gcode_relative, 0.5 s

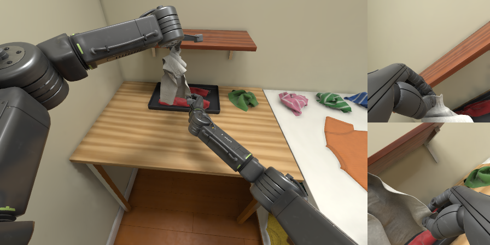R 723 51 1027, 67 70 -23, 73 -69 2, 0, tips 15 44 100, 21 47 105, 3 45 103, -11 43 102, -23 44 92. L 720 89 1241, 48 -1 -88, -87 -14 -47, 0, tips 14 -40 101, 16 -48 105, 3 -47 104, -10 -43 102, -23 -45 92. Base. Head 6 45. Camera 137 9 1452, 71 7 -70, 10 -100 0

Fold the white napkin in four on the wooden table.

T1 G91 G1 X-9.6 Y-52.1 Z16.9 A-10.1 B4.3 C9.5 S0.0
T2 G91 G1 X-7.1 Y5.0 Z-1.5 A-0.6 B0.6 C-1.3 S0.0
